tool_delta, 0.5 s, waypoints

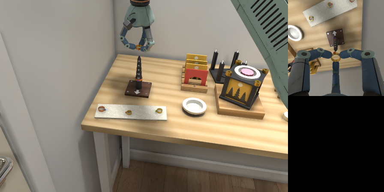R -5 371 745, 0 100 1, -62 0 78, 22, tips 0 -20 132, 17 9 132, -16 9 132. Base. Camera 546, 2 61 79, 100 -3 0

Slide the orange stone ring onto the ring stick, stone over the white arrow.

R499500520500500500498t500501501i499499499m501500500 B499500500
